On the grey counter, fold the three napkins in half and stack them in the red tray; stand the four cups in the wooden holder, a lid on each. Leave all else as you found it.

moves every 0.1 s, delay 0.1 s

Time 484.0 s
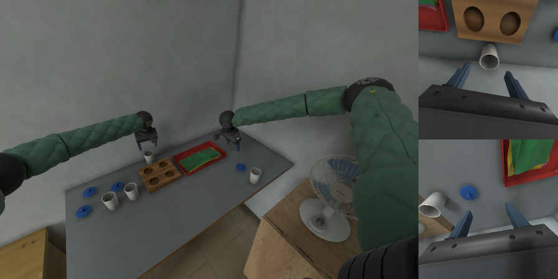C536 R537652442524595521441497580074e623547369 L409655443485597521415498448076e368578315

R503497495500501497500 L494504502502494499500
Re489499506 L496501500
hold
R500498498 L499498499500500500500
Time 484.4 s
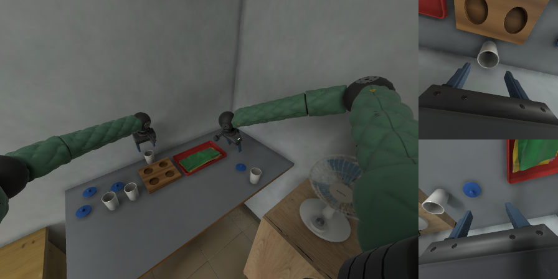C536 R538652441528594521441499581074e622545369 L407657444484596521419500441076e369579315

hold
L500499499
L499506500
L498514503
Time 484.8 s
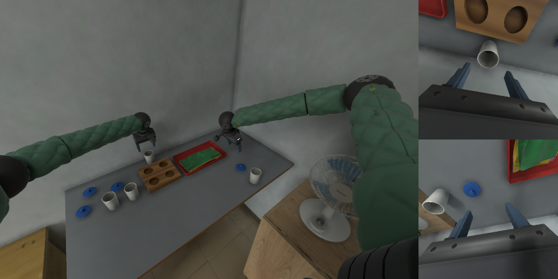C536 R538652441528594521441499581074e622545369 L407657444484596521419500441076e370580315

L498520504
L498523504e524516511
L498523502500500500500
L498518500
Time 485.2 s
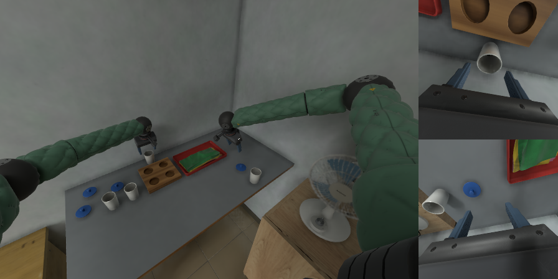C536 R538652441528594521441499581074e622545369 L406667447484597521419500441076e374585317

L499516498
L500515498
L500512498
L500508499
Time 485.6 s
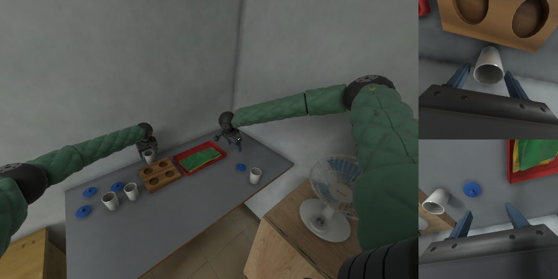C536 R538652441528594521441499581074e622545369 L406675447485597521419500441076e376589317

hold
L500500498
hold
hold
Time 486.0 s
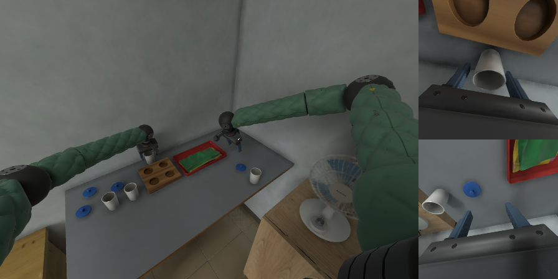C536 R538652441528594521441499581074e622545369 L406677447484597521419500441076e376590317

L499498498500500500497
hold
L500498499
hold
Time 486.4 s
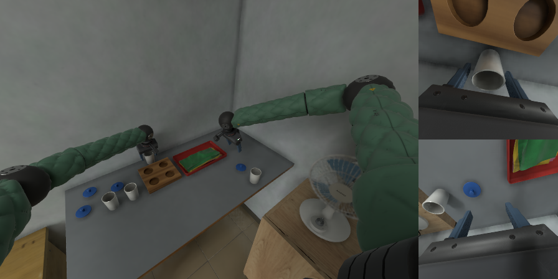C536 R538652441528594521441499581074e622545369 L406677447484597521419499441073e376590317

L500498498500500500497
hold
L499498498500500500497
hold
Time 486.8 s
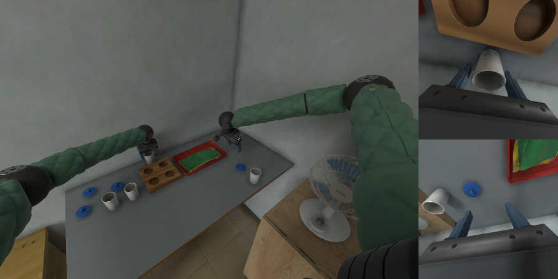C536 R538652441528594521441499581074e622545369 L406677447484597520419499441067e376590317

L500498499500500499497
hold
L500498498501500500497
hold
